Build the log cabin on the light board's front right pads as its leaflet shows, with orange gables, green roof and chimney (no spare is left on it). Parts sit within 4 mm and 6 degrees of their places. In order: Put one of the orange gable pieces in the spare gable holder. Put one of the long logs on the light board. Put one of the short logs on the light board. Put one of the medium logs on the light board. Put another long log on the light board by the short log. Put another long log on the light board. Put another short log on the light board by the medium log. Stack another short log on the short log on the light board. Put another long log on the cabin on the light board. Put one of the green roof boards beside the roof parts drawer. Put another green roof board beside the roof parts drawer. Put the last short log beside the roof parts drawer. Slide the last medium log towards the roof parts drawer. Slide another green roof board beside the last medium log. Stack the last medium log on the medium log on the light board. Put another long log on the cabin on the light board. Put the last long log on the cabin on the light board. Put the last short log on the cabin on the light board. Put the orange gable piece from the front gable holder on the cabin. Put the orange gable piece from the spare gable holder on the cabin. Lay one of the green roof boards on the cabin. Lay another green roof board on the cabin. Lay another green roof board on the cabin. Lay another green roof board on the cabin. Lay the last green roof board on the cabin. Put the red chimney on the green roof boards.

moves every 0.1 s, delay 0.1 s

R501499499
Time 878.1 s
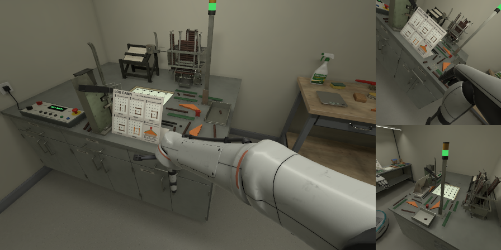C538 R489651362500600500506500600136t521485675i530648677m506649678r482650673l460647646e543538252 E504538

R505494496500503500500
R510486490500509500500
R516474482500516500500
R523465475499522499500
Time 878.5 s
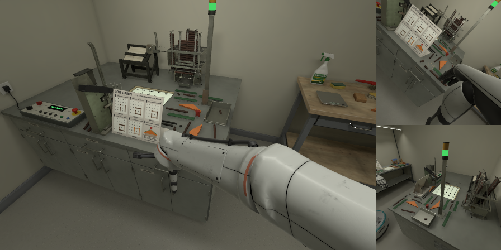C538 R492646359499600500516500599136t521485675i530648677m506649678r482650673l460647646e544538250 E504538

R527459470499525499500
R529456467499527499500
R529457467498527499500
R527460469498526499500
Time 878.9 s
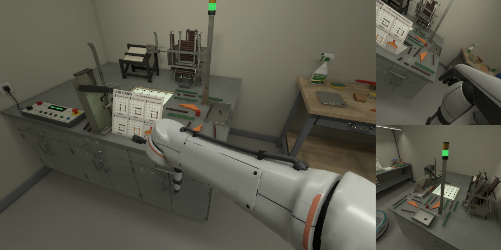C538 R504628346499600502552499585136t521485675i530648677m506649678r482650673l460647646e554540238 E504538

R522468474498521499500
R516477481498515499500
R509487489498509499500
hold
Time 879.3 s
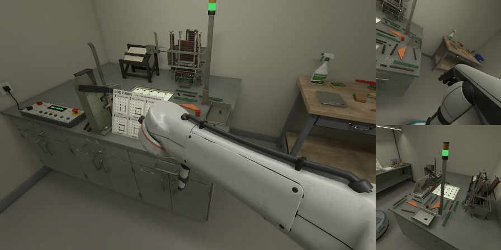C538 R512616336499600502574499567136t521485675i530648677m506649678r482650673l460647646e560543233 E504538

R501500500
hold
hold
hold
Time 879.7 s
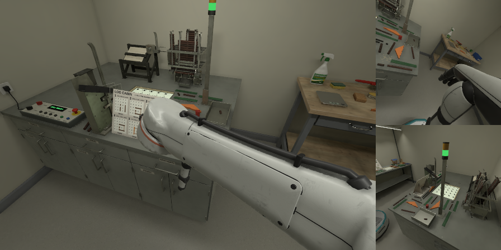C538 R512616336500600501575500566136t521485675i530648677m506649678r482650673l460647646e560542233 E504538

R501499500
R502499500
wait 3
B501501500
B503505499
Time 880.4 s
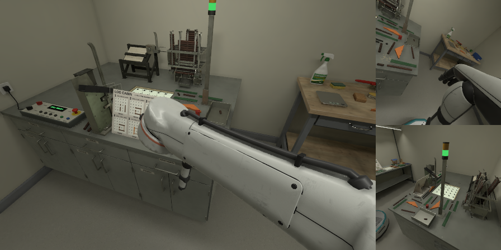C538 R513615336500600501575500566136t521485675i530648677m506649678r482650673l460647646e560542233 E504538

B505510497
B508515496
B511520496
B514525495
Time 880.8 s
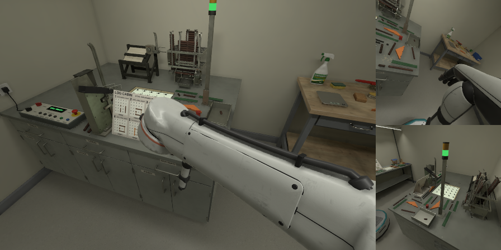C538 R513615336499600501575500566136t521485675i530648677m506649678r482650673l460647646e560542233 E504538

B516530493
B519534492
B521537491
B523542490
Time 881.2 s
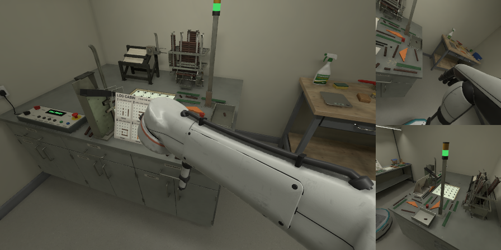C538 R513615336499600501575500566136t521485675i530648677m506649678r482650673l460647646e560542233 E504538

B525545489
B528549489
B529552488
B531555487
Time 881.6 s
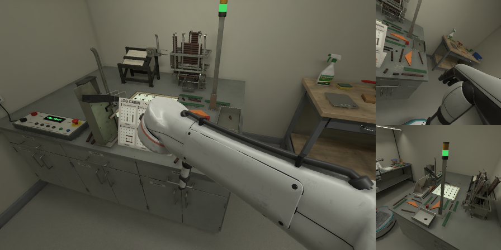C538 R512615336499600501575500566136t521485675i530648677m506649678r482650673l460647646e557542235 E504538

B532557486
B533560486
B534562486
B535563485
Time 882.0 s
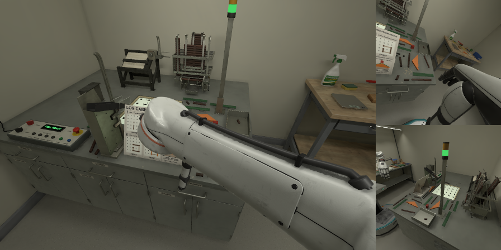C538 R513615336499600501575500566136t521485675i530648677m506649678r482650673l460647646e560542233 E504538

B536563485
B536563485
B536564485
B536565485
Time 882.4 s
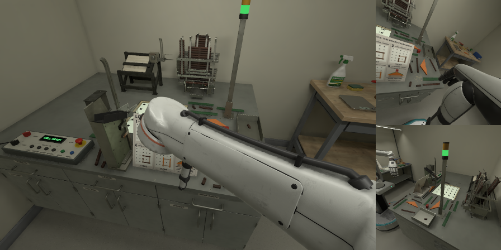C538 R513615336500600501575500566136t521485675i530648677m506649678r482650673l460647646e560542233 E504538

B535563485
B535561485
B535560486
B533559486
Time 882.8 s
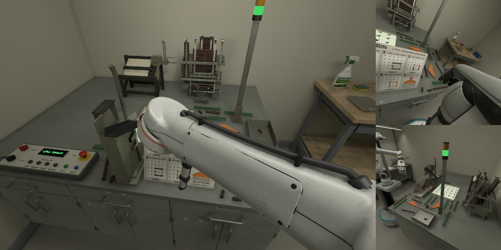C538 R513615336500600501575500566136t521485675i530648677m506649678r482650673l460647646e560542233 E504538

B531557487
B530555487
B529551488
B527548489
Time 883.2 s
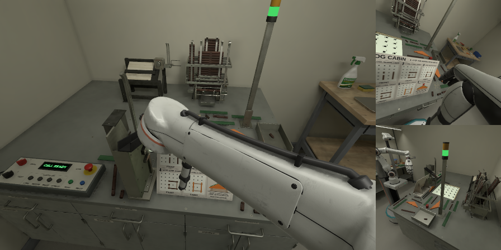C538 R513615336500600501575500566136t521485675i530648677m506649678r482650673l460647646e558542235 E504538

B525545489
B523541490
R502499499500500500500 B521538491
B518534492
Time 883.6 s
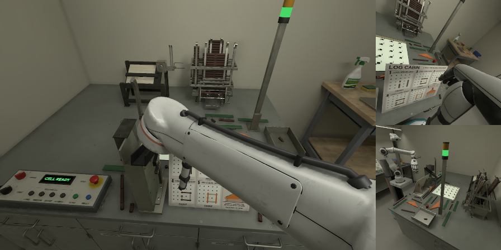C538 R513615336500600501575500566136t521485675i530648677m506649678r482650673l460647646e560542233 E504538

B516529493
B514524495
B511519496
B508514496
